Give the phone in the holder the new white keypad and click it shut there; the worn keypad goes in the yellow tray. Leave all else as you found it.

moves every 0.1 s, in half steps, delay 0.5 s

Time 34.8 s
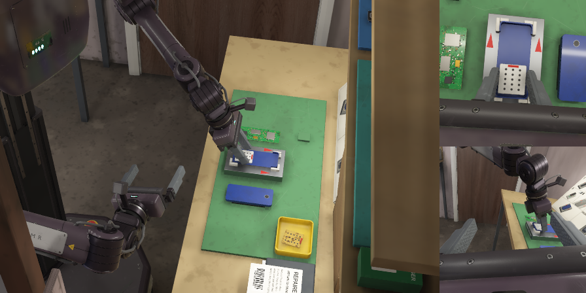C547 R473800507532507595591468472110e381769452 L526833547549587493486500401041e450773627

hold
hold
hold
hold
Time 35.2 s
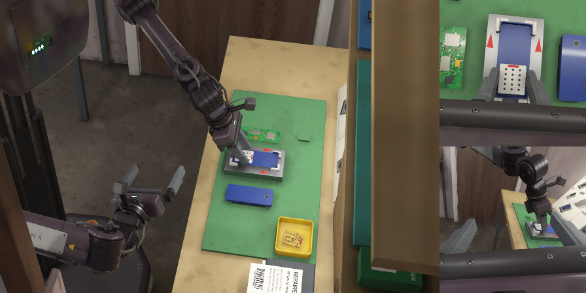C547 R473800507532507595591468472110e381769452 L526833547549587493486500401041e450773627

hold
hold
L499500502
hold
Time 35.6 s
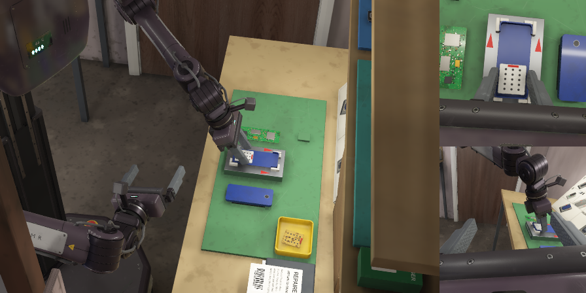C547 R473800507532507595591468472110e381769452 L526833547549587492485500401050e450773627

hold
L499488504
L502474509499500502507
L511466528
L520470554
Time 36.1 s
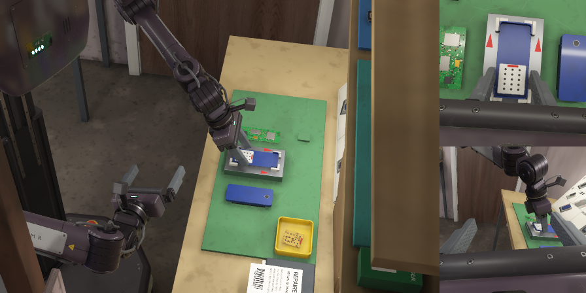C547 R473800507532507595591468472110e381769453 L526833547549587493486500401050e450773627

L527490579
L530512590e453508490
L527526579501500502500e470506489
L520532558
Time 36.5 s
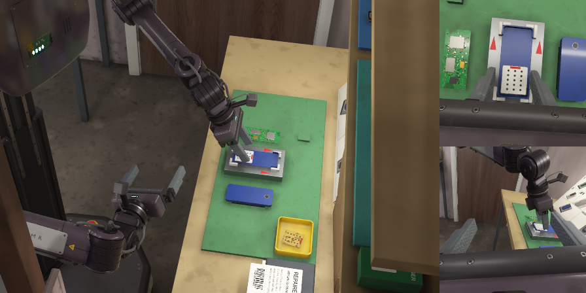C547 R473800507532507595591468472110e381769452 L527829549548587492485500401051e448774627

L515528536
L506522521
L502508509500500500500
L497500503
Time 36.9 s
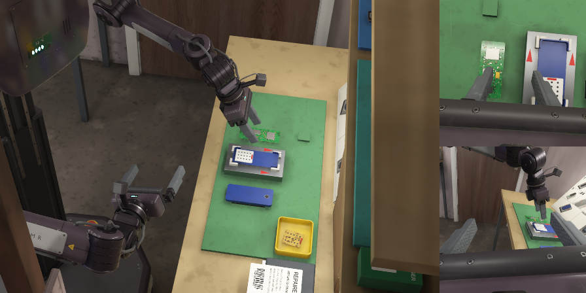C547 R473799507532507595591468472110e381769452 L533829566548587493486499401057e437775626

hold
hold
L502512499
L504524499
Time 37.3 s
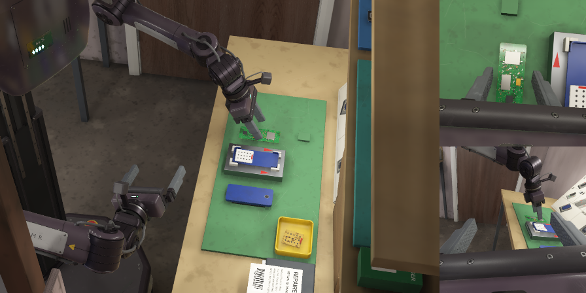C547 R473800507532507595591468472110e381769453 L536835573547588493485500401057e436775627

L502522501
L500514500
L498506501
hold
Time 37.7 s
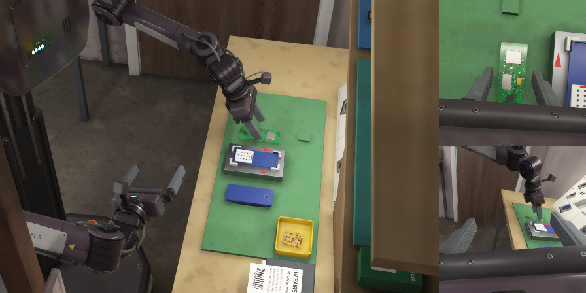C547 R473800507532507595591468472110e381769453 L536835573547588493485500401057e436775627

hold
L498498499500500500484
hold
hold
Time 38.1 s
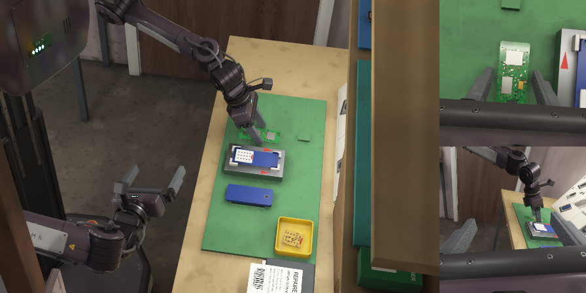C547 R473800507532507595591468472110e381769452 L537840573547588493485500401057e438774627

hold
hold
hold
hold
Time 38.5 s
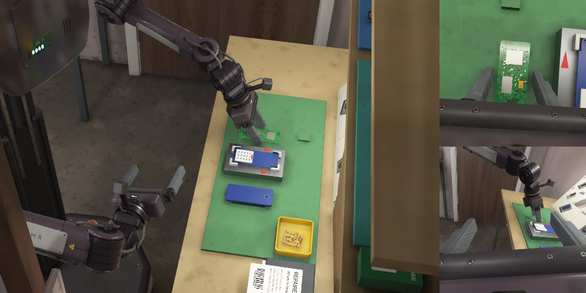C547 R473800507532507595591468472110e381769453 L537840573547588493485500401057e438774627

hold
L498490499
L499478498e496506491
L496462491e494510484
L494450477
L490448449
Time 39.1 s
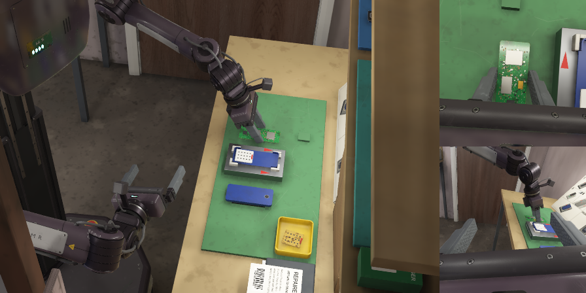C547 R473800507532507595591468472110e381769453 L537840573547588493485500401046e438774627

L487456423
L485474408
L485492410
L488508434
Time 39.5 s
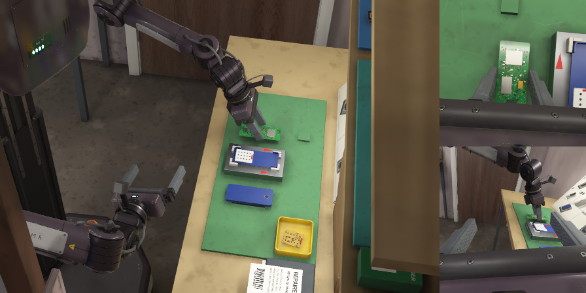C547 R473800507532507595591468472110e381769452 L537835572547588493485500401045e437775626

L491518460
L493520481
L497516495
hold
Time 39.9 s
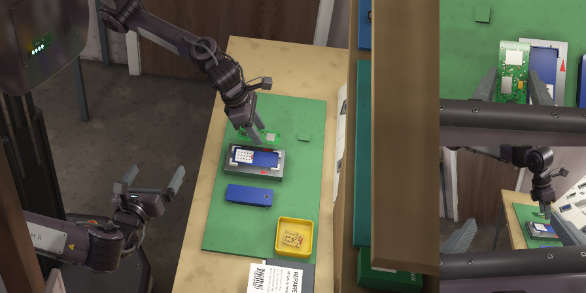C547 R473800507532507595591468472110e381769452 L534827557547588493485500401045e442777622

hold
hold
L498504501
L496506501500498500500
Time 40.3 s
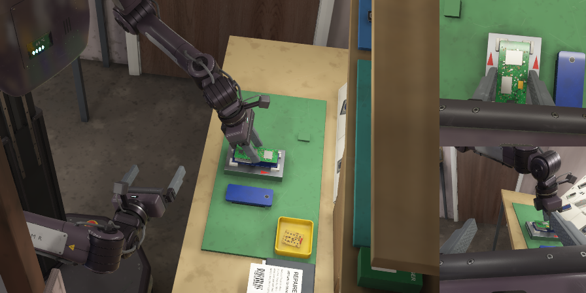C547 R473800507532507595591468472110e381769453 L533830546547588493485500401045e450776621

L496506501
hold
L498502499
L498504499
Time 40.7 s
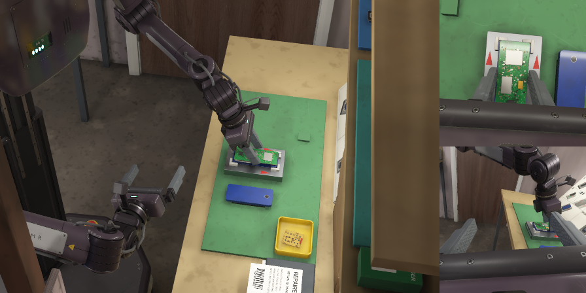C547 R473800507532507595591468472110e381769452 L533831546547588493485500401045e451776621

hold
hold
L498498499
hold
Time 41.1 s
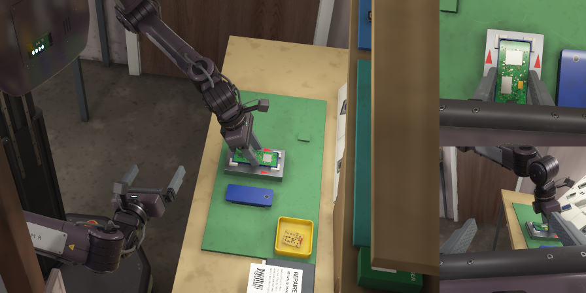C547 R473800507532507595591468472110e381769453 L533833546547588493486500401046e451776621

hold
hold
L498498501500500500510
hold
hold
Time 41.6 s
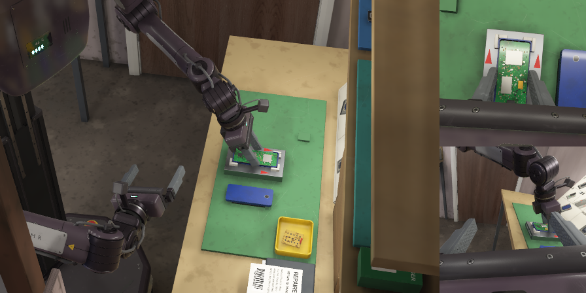C547 R473800507532507595591468472110e381769452 L533833546547588493486500401045e451776621

hold
hold
hold
hold
L498500499
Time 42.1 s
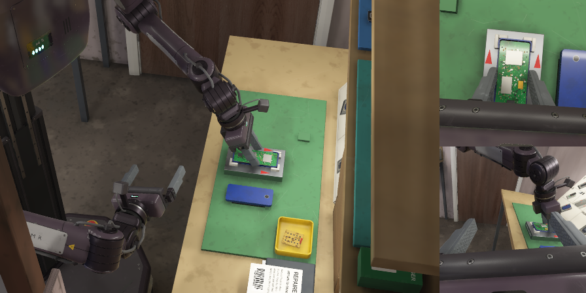C547 R473800507532507595591468472110e381769453 L533833546547588493486500401046e451776621

hold
hold
hold
L498498501500500500486
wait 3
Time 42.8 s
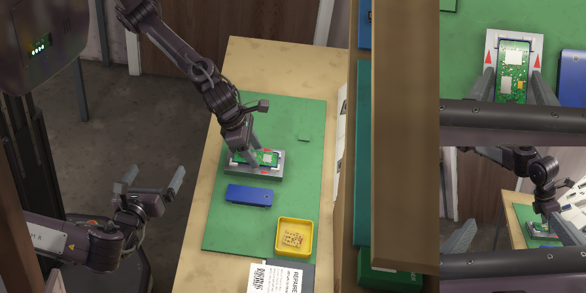C547 R473800507532507595591468472110e381769452 L533833546547588493486500401055e451776621

hold
hold
hold
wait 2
L498500499
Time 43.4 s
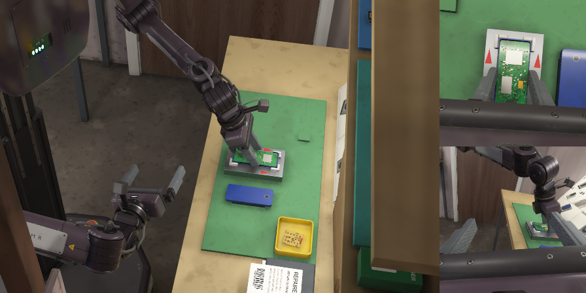C547 R473800507532507595591468472110e381769453 L533833546547588493486500401046e451776621

L500500500
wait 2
L500500500
hold
L499500502
L499500502
hold
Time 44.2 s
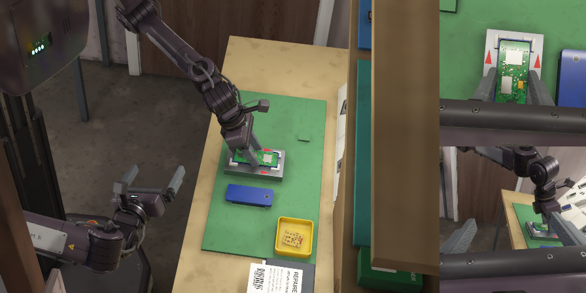C547 R473800507532507595591468472110e381769453 L533833546547588493486500401046e451776621

hold
hold
L498498501
hold
L496498501500500500510
L496498501500500500504
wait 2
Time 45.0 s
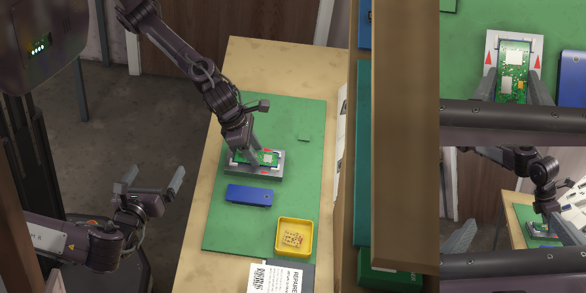C547 R473799507532507595591468472110e381769453 L533833546547588493486500401046e451776621

hold
hold
hold
hold
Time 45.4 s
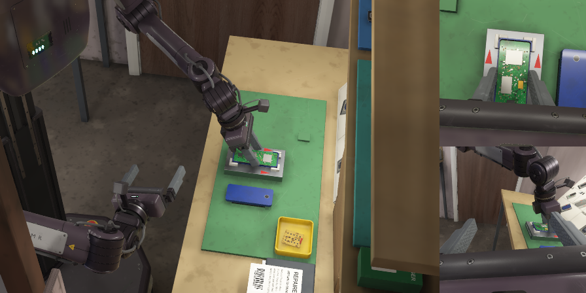C547 R473800507532507595591468472110e381769453 L533833546547588493486500401046e451776621

L498498499500500500492
hold
hold
hold
hold
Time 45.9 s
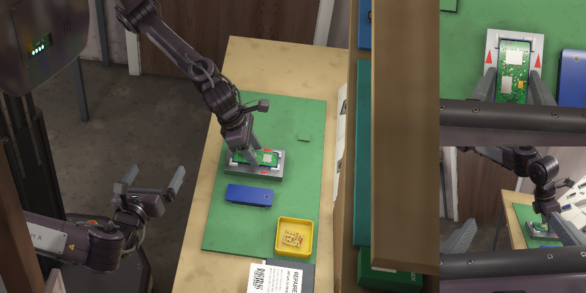C547 R473800507532507595591468472110e381769453 L533833546547588493486500401050e451776621

hold
L498492501
L498484501
L498476506
L501470517
L504476543
L508488573
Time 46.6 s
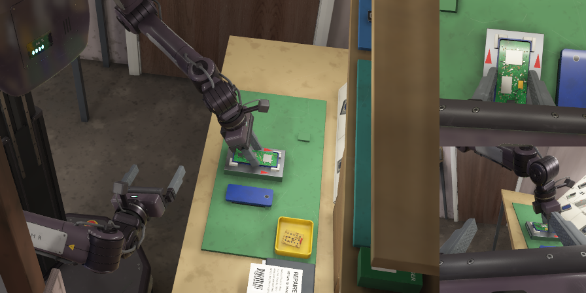C547 R473800507532507595591468472110e381769453 L533833546547588493486500401046e451776621

L511504591e449500510
L512522593e459496513
L510538574
L506548550
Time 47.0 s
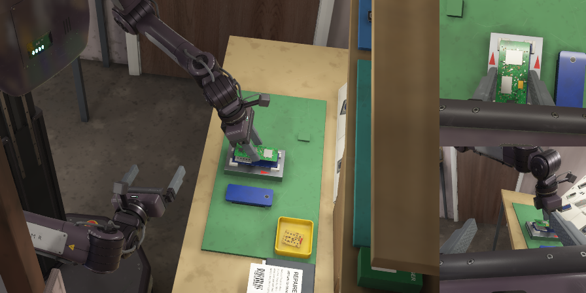C547 R473800507532507595591468472110e381769453 L533828548547588493486500401046e449777621

L504542528
L499532510
L498520501
L498510501500500500511
